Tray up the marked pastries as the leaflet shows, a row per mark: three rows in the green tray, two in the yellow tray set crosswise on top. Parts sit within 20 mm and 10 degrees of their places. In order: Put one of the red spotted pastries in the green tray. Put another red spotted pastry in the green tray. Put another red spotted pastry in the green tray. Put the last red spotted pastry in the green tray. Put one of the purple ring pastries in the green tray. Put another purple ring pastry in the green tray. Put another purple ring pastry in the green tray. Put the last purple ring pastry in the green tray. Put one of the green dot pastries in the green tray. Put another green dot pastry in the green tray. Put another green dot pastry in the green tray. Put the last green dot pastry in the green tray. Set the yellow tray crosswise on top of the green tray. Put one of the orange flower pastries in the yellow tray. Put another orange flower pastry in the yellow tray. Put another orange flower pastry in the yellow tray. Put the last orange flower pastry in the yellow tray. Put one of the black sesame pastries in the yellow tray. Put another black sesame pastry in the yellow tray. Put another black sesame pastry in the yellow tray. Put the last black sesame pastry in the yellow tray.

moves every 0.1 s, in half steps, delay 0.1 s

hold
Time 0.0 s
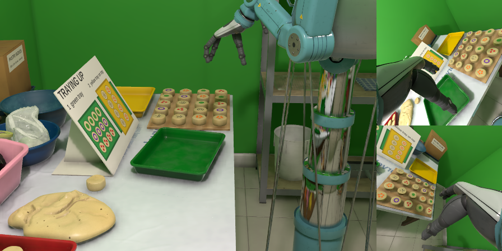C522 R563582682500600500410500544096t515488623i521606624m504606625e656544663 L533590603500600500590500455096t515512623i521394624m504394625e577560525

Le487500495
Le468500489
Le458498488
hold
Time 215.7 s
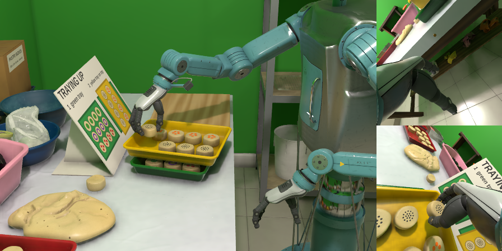C522 R470637570500600500412500453040t515518624i521573625m504573625e544601630 L563685518500600500600500503096t515512623i521394624m504394625e652622486

R501502498
hold
R500500500
R500516500
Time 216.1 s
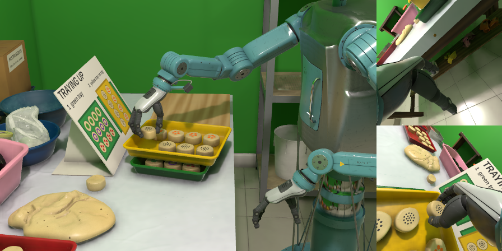C522 R470638570500600500412500453040t515518624i521573625m504573625e544602630 L563685518500600500600500503096t515512623i521394624m504394625e652622486

R500548500
R500560500
R500546500
R500524500
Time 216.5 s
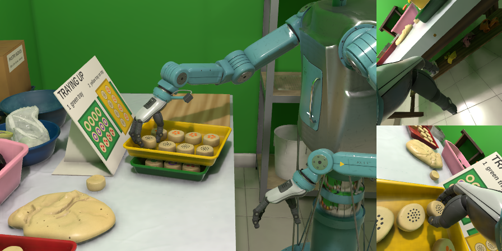C522 R470647570500600500412500453040t515518624i521573625m504573625e546605629 L563685518500600500600500503096t515512623i521394624m504394625e652622486

hold
hold
hold
R500500500t500504500i500498500m500498500
Rt500499500i500499500m500499500
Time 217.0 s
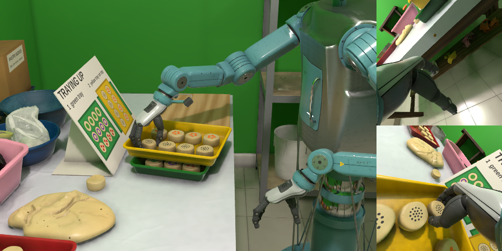C522 R470649570500600500412500453041t515518624i521573625m504574625e546605629 L563685518500600500600500503096t515512623i521394624m504394625e652622486

Ri500501500m500501500
Rt500499500i500502500m500502500
Rt500499500i500503500m500503500
Rt500498500i500503500m500503500
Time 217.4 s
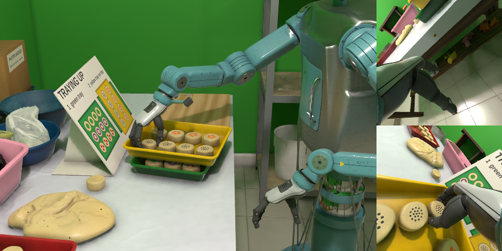C522 R470649570500600500412500453045t515516624i521576625m504576626e546605629 L563685518500600500600500503096t515512623i521394624m504394625e652622486

Rt500492500i500508500m500509500
Rt500491500i500509500m500510500
Rt500494500i500507500
hold
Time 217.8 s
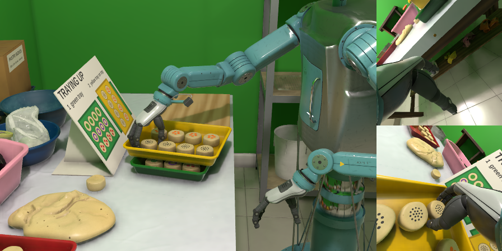C522 R470649570500600500412500453063t515508624i521585625m504586626e546605629 L563685518500600500600500503096t515512623i521394624m504394625e652622486

hold
Ri500501500
R500488500
R500466500
R506440502e488482517
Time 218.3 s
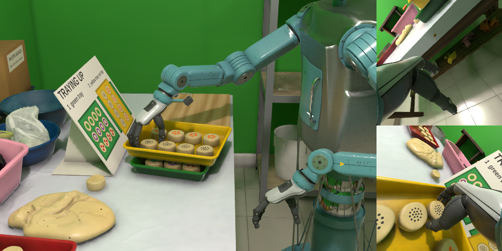C522 R470645570500600500412500453064t515507624i521586625m504587626e545604629 L563685518500600500600500503096t515512623i521394624m504394625e652622486

R513418506
R532416517
R555428530
R572450542
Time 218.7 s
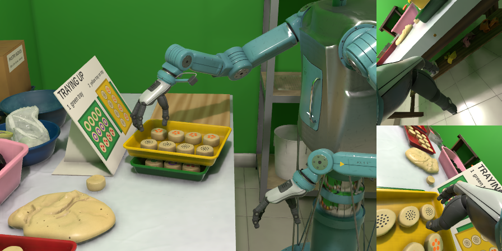C522 R477629573499600500412499453064t515507624i521586625m504587626e544603637 L563685518500600500600500503096t515512623i521394624m504394625e652622486

R584468546
R582482543
R573492540
R555498532
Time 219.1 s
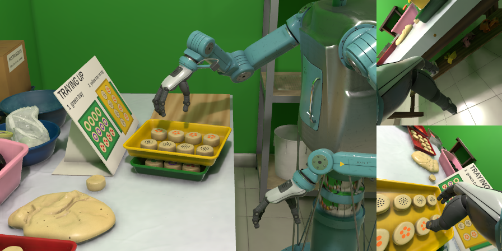C522 R495624583499600500412499453064t515507624i521586625m504587626e549610649 L563685518500600500600500503096t515512623i521394624m504394625e652622486

R535500521
R520502509
hold
R502500501
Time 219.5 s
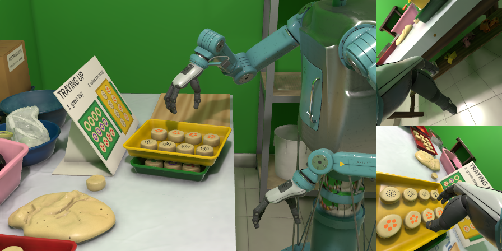C522 R499624585499600500412500453064t515507624i521586625m504587626e551612652 L563685518500600500600500503096t515512623i521394624m504394625e652622486

hold
hold
hold
hold
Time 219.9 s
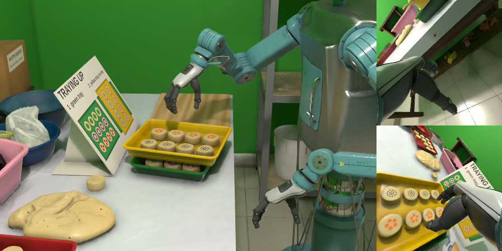C522 R499624585500600500412500453064t515507624i521586625m504587626e551611652 L563685518500600500600500503096t515512623i521394624m504394625e652622486

hold
hold
hold
hold
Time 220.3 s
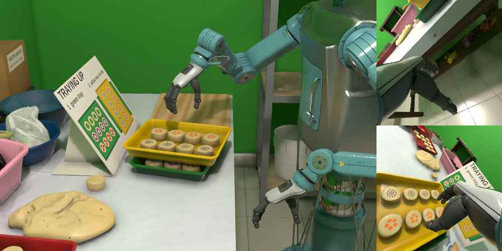C522 R499624585500600500412500453064t515507624i521586625m504587626e551611652 L563685518500600500600500503096t515512623i521394624m504394625e652622486

done
